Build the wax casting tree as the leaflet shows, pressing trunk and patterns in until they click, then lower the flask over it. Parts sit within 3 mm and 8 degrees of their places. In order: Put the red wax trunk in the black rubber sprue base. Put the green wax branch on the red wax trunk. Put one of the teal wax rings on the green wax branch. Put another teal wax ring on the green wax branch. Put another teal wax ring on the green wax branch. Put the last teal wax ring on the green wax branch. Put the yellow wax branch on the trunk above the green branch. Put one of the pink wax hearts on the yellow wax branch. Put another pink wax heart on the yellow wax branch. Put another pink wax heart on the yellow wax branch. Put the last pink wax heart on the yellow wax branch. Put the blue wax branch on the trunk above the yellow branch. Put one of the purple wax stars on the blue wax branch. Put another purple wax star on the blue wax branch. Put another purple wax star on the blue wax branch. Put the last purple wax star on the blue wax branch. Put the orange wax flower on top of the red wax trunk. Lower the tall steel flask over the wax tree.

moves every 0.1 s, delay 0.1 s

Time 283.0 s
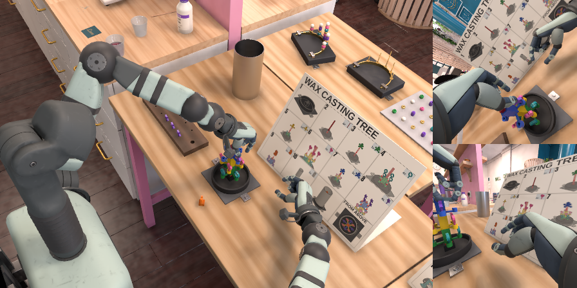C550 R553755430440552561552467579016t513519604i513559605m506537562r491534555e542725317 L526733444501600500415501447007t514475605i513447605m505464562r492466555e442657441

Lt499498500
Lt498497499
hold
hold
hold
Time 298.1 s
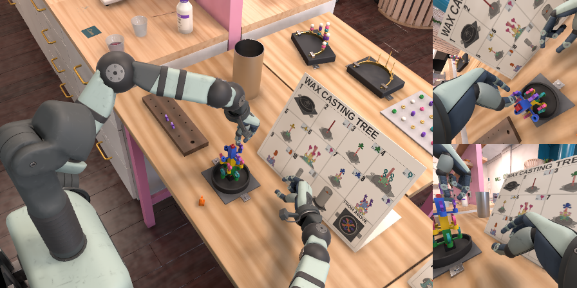C550 R553755430441552561552467579016t513519604i513559605m506537562r491534555e542724317 L526732453478597489423476441006t512474604i513447605m506464558r492466552e451660438

L503500504497506498500m500500502
L502500502
Lm500500502
hold
Lm500499501
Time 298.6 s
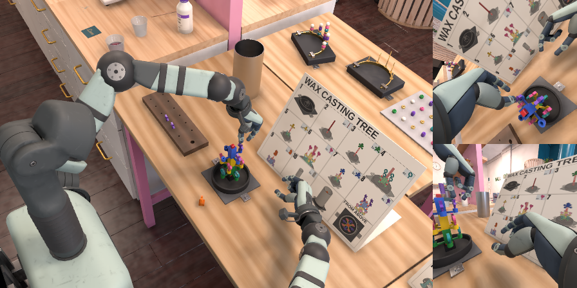C550 R553755430441552561552467579016t513519604i513559605m506537562r491534555e542724317 L528732455479597487418475448005t512473605i513448605m506465561r492466555e451661440

L499499499
Lm499499501
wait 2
L498501499500501499500
L498503498
L498504499
L499506499
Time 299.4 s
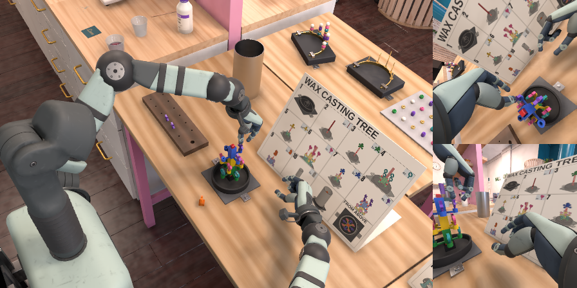C550 R553755430441552561552467579016t513519604i513559605m506537562r491534555e542724317 L528732454480597487418476448005t512473605i513448605m505464562r492466555e450661440

L499509499
L499512499
L498512499t501500499
L497513500
Lt502500500
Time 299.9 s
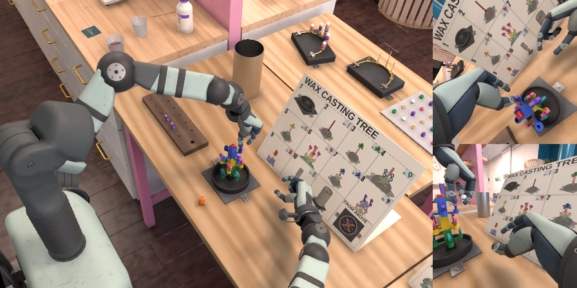C550 R553755430441552561552466579016t513519604i513559605m506537562r491534555e542724317 L528735454481597487418477448005t511473604i513448605m505464562r492466555e451663441

L498510501
L498505500
L497498500t503499501
L497493501
L498489500
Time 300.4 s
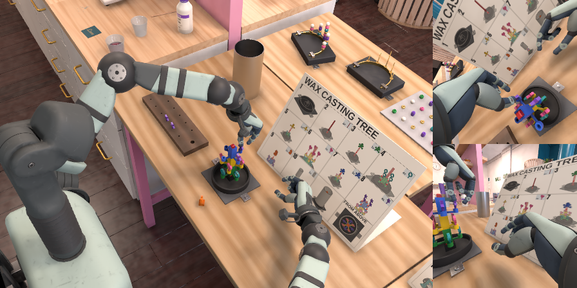C550 R553755430441552561552467579016t513519604i513559605m506537562r491534555e542725317 L528734454480597487418476448005t512473604i513448605m505464562r492466555e451662441

L498490499
Lt499500500
hold
hold
hold
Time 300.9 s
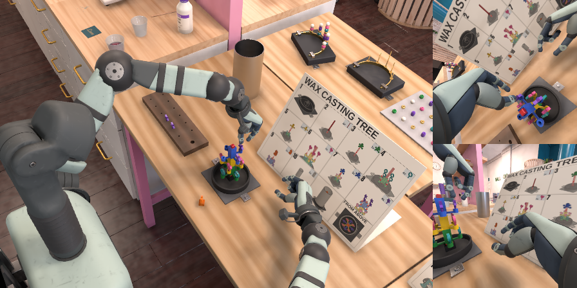C550 R553755430441552561552467579016t513519604i513559605m506537562r491534555e542724317 L528731454480597487418476448005t513473605i513448605m505464562r492466555e450661440

hold
hold
L497499498502498501500
L496499497503497502500
L496500496505495503500
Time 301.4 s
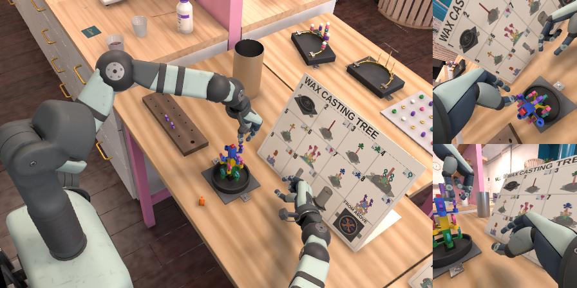C550 R553755430441552561552467579016t513519604i513559605m506537562r491534555e542724317 L527732454479597488419476446005t513473605i513448605m505464562r492466555e450661440

L495501496505494504500
L496506496504496503500
L496510497
L496509498503500497500
L497504499504500493500
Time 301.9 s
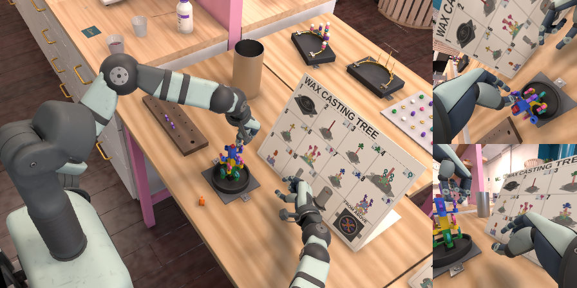C550 R553755430441552561552467579016t513519604i513559605m506537562r491534555e542724317 L526734453475597493424476440005t513473605i513448605m505464562r492466555e453660436

L498501499504500493500
L498501499503500494500
hold
L499500499501500499500
Lt499501500
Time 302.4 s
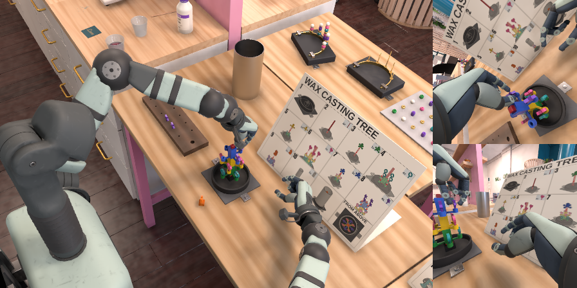C550 R553755430441552561552467579016t513519604i513559605m506537562r491534555e542724317 L526736453485599498422487439004t513473604i513448605m505464562r492466555e449659439

Lt499497500i500503500
Lt500495500i501505500
Li501505500
Lt500495500i500505500
Lt500498500i500505500
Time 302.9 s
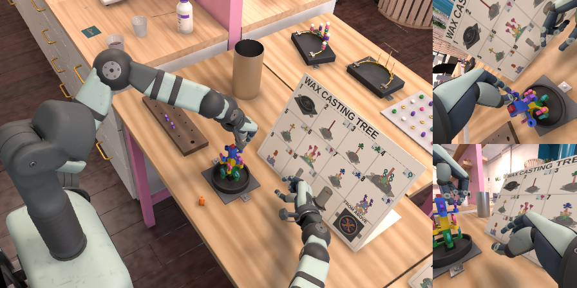C550 R553755430441552561552467579016t513519604i513559605m506537562r491534555e542724317 L525736453485599499422488439000t513469605i514452606m505464562r492466555e449659439

Lt500498499i500502499
Lt501494497i501506497m500500499r500500499
Lt501492497i501507497m501500497r500500497
L499499500t501489497i501508497
L499497500m500500497r500500498
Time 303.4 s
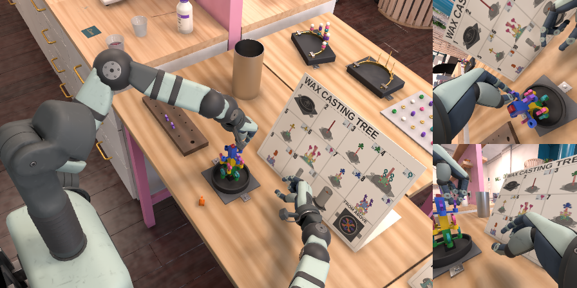C550 R553755430441552561552467579016t513519604i513559605m506537562r491534555e542724317 L526736453485599499422488439000t513468604i514455606m505463561r492466554e449659439

L499496500t501491498m500500497r500500498
Lr500500498
L499498499m500500497r500500498
hold
Lr500499498
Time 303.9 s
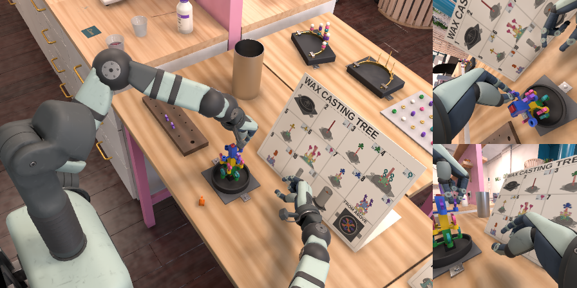C550 R553755430441552561552467579016t513519604i513559605m506537562r491534555e542724317 L525735453485599499422488439000t513468605i514454606m505463556r492466550e449659438

hold
Lm500499499
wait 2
L499501500499500502500
L499503500498500503500t500493498i501507498r500499500
L499503500497500504500t500498499i500502499r500499500
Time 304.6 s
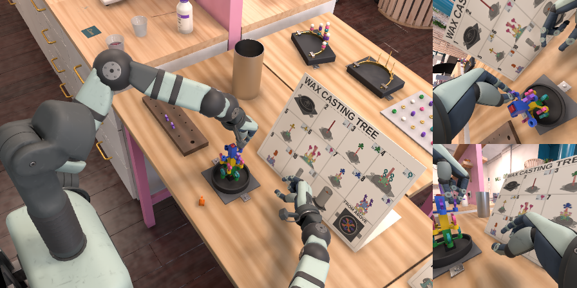C550 R553755430441552561552467579016t513519604i513559605m506537562r491534555e542724317 L525735453484599498422486439000t513468605i514454606m505462554r492465549e449659438

L500501500497500504500t500501500i500499500r500501500
L500499500497500504500r500501500
L500499500498500504500i500499500
L499499500499500503500t500501500i500499500
L499498500
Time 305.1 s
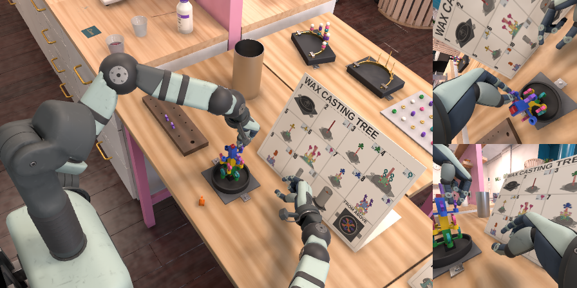C550 R553755430441552561552467579016t513519604i513559605m506537562r491534555e542724317 L526736453476597493424477440000t512470605i513453606m505462554r492465549e453660437

L498492502t500504500i499496500
L495486505t500505499i499494499m500501503r500500503
L484488515501500498500t500503499i499495499r500501505
L473496526501501496500i500498500m500500502r500501505
L464503534501501494500m500501503r500500504e461503531
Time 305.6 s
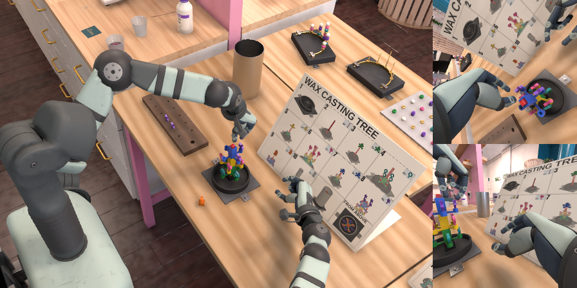C550 R553755430441552561552467579016t513519604i513559605m506537562r491534555e542724317 L522731457477597494423478440006t512474604i513447605m505463557r492466552e450658437

L459509536502500494500m500501504
L457514535502500494500
L458518532502500494500
L458521530502501494500m500499501
L458523530502501495500m500499501
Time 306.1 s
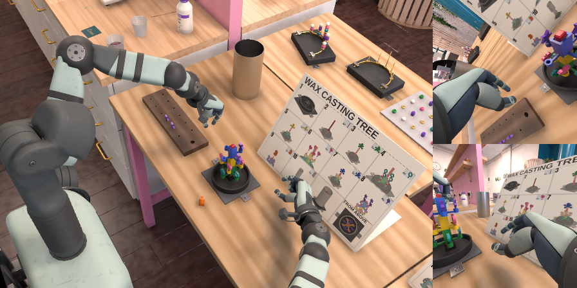C550 R553755430441552561552467579016t513519604i513559605m506537562r491534555e542724317 L501739476489599497421489440006t512474604i513447606m505464561r492466555e425661453

L458522529502500495500m500499501
L457520529502500494500e451531516
L456518527502500494500e448536512
L458517524502500495500
L471516515501501497500
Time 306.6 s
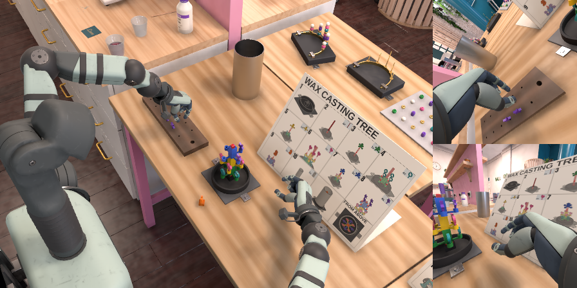C550 R553755430441552561552467579016t513519604i513559605m506537562r491534555e542724317 L478750493499600501420500440006t512474604i513448606m505463562r492466555e398676462

L486514507
L495508502
hold
hold
hold
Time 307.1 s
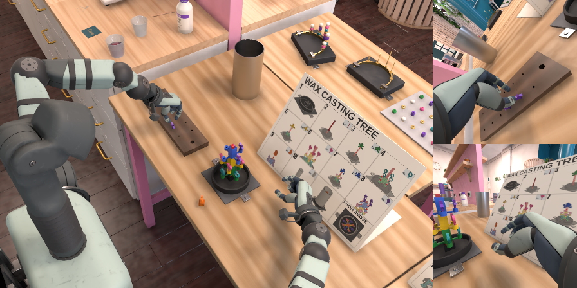C550 R553755430441552561552467579016t513519604i513559605m506537562r491534555e542724317 L473755497501600501419501441006t512474604i513448606m505463562r492466555e389685463

hold
hold
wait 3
L500499498
hold
hold
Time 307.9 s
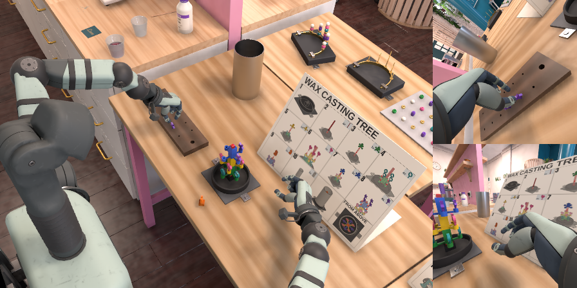C550 R553755430441552561552467579016t513519604i513559605m506537562r491534555e542724317 L473755496501600501419501441006t512474604i513448606m505463562r492466555e389685463

L499499498
hold
L499500498
L499505499500499499500
L498511499
L498514499
L499513499
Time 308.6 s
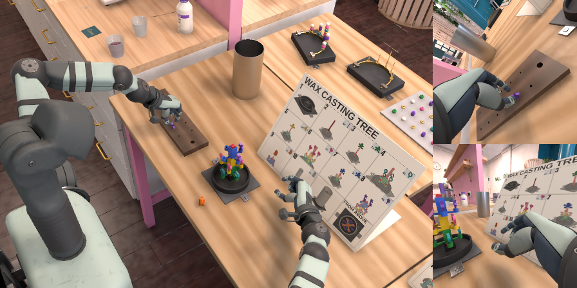C550 R553755430441552561552467579016t513519604i513559605m506537562r491534555e542724317 L472759496502600501420502440006t512474604i513448606m505463562r492466555e389686463

L500507499
L499501499
hold
L499499498t500499501i500503500
Lt500496500i500506500
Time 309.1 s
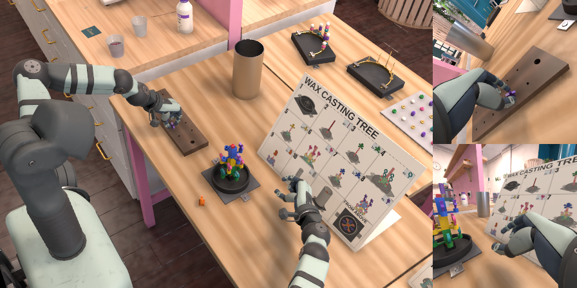C550 R553755430441552561552467579016t513519604i513559605m506537562r491534555e542724317 L472762496502600501420502440006t512474604i513448606m505463562r492466555e389688464

Lt500495500i500506500
Lt500494500i501507500
Li501506499
Lt500498500i500503499
Lt501495498i501506498
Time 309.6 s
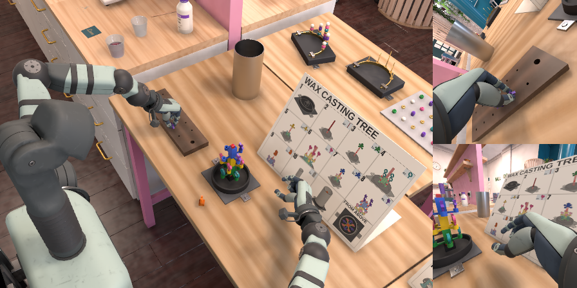C550 R553755430441552561552467579016t513519604i513559605m506537562r491534555e542724317 L473762496502600501420502440000t512469605i514454606m505463562r492466555e389688464

Lt501492497i501508497m500500497r500500497
L500498499
L500491498t501492497i502509497
L501484496m500500497r500500498
L510478488r500500498
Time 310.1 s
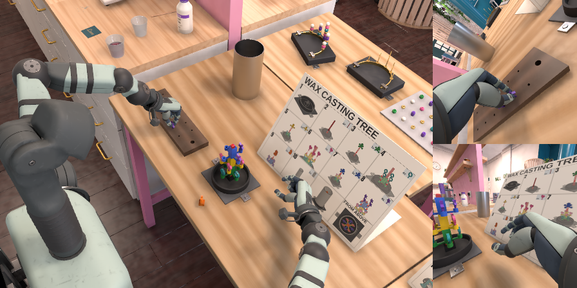C550 R553755431441552561552467579016t513519604i513559605m506537562r491534555e542724317 L473760496502600501420502440000t512468604i514455606m505463559r492466552e389687464

L521476478
L529476470t501493498m500500497r500500498
L533477467500501500500
L534478466
L533478466i500508497r499499499e536476491
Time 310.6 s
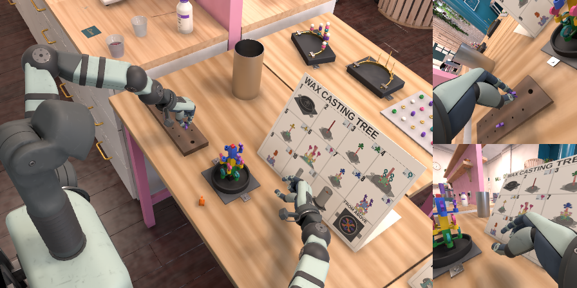C550 R553755430441552561552467579016t513519604i513559605m506537562r491534555e542724317 L486748483502600501419502441000t512469604i515456606m506463555r492466549e400675461

L533477466e537478489
L533478466500501500500
L534478466
L534478466
L531479469
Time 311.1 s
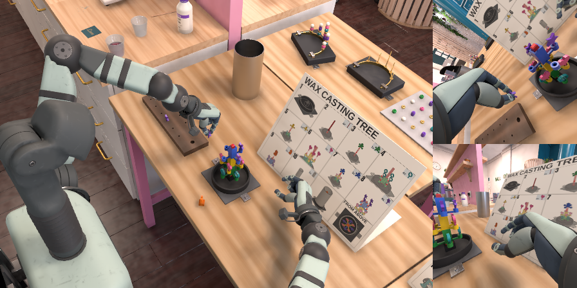C550 R553755430441552561552467579016t513519604i513559605m506537562r491534555e542724317 L505736465501600501419502442000t512469604i514456606m506463554r491465549e418662454

L527482472500501500500
L518491481
L509500490
hold
L500501500
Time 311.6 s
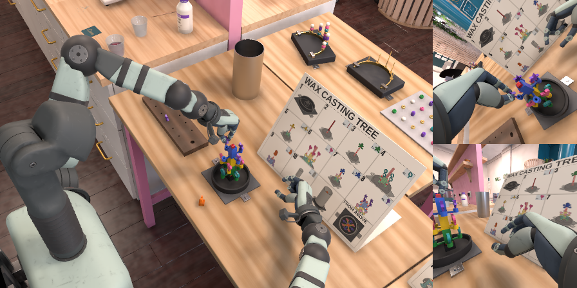C550 R553755430441552561552467579016t513519604i513559605m506537562r491534555e542724317 L515731454501600501418502442000t512469604i514456606m506463554r491465549e431656446

L499500500
Lt502492498i501507498
hold
hold
hold
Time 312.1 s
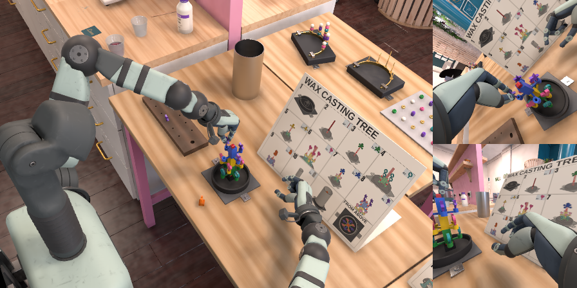C550 R553755430441552561552467579016t513519604i513559605m506537562r491534555e542724317 L515732455501600501418502442000t513468604i514455606m506463554r491465549e431656446

hold
hold
hold
L498500500
hold
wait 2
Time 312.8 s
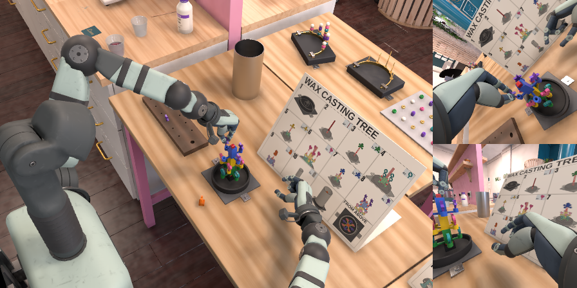C550 R553755430441552561552467579016t513519604i513559605m506537562r491534555e542724317 L515732455501600501418502442000t513469605i514456606m506463554r491465549e431656446

L499500499500498498500
L499501499500497496500
L499503500500497496500
L498504500500497497500
L498506500500498498500
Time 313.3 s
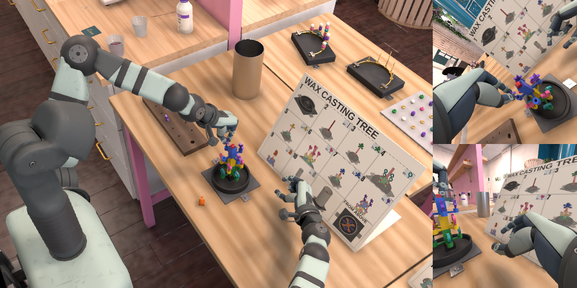C550 R553755430441552561552467579016t513519604i513559605m506537562r491534555e542724317 L515733455506600501421505439000t513469605i514456606m506463554r491465549e430657447

L499507500
hold
L499501499
L499500499
hold
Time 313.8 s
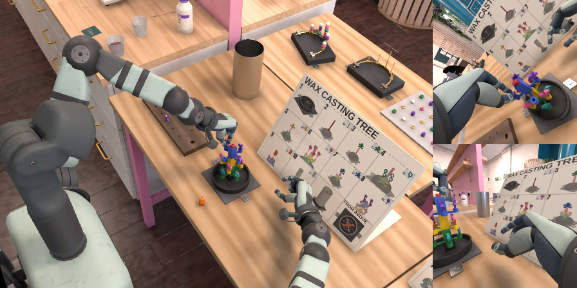C550 R553755430441552561552467579016t513519604i513559605m506537562r491534555e542724317 L515735455507600501422506438000t513469605i514456606m506463554r491465549e431658448

hold
Lt501494498i501506498
Lt500498499i500502499
Lt500501500i500499500
hold
Lt500501500i500499500
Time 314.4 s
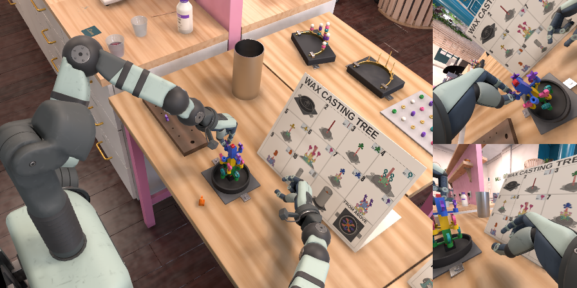C550 R553755430441552561552467579016t513519604i513559605m506537562r491534555e542724317 L515735455507600501422506438000t513469605i514455606m506463554r491465549e431658448

Lt500501500
Lt500503500i499497500
Lt500506500i499493500m500500502r500501502
Lm500502503r500501504
Lt500502500m500502504r500501505
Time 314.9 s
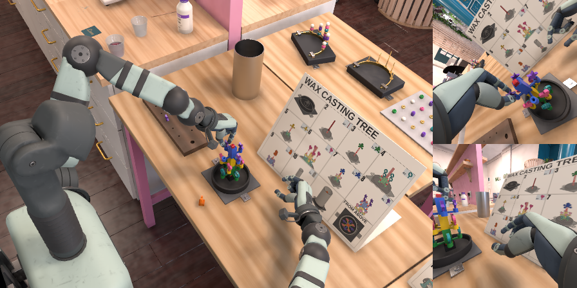C550 R553755430441552561552467579016t513519604i513559605m506537562r491534555e542724317 L515735455507600501422506438004t512473605i513451606m506463555r491465549e431658448

Lt500499500m500501503r500500504
hold
L499498499m500500502r501500502
L499495499
L499492499m500500502r500500501
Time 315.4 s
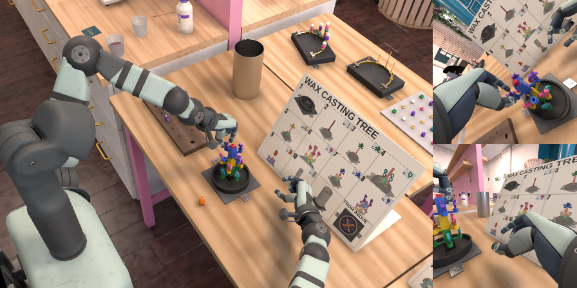C550 R553755430441552561552467579016t513519604i513559605m506537562r491534555e542724317 L515735455507600501422506438006t512474605i513447606m506465559r491466555e431658448

L499490499m500499501
L500490500
L503493501500503502500m500499501
L505496503500506503500
L506499504500507504500
